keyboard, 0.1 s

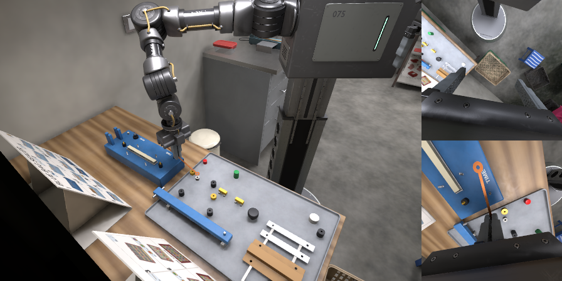R -138 605 655, 2 100 -2, 76 0 65, 4. L 536 248 601, 0 100 0, 100 0 -5, 110. Camera 714, -2 64 77, 100 2 0

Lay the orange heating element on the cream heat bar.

R> a25 r1 w10 q2 x4
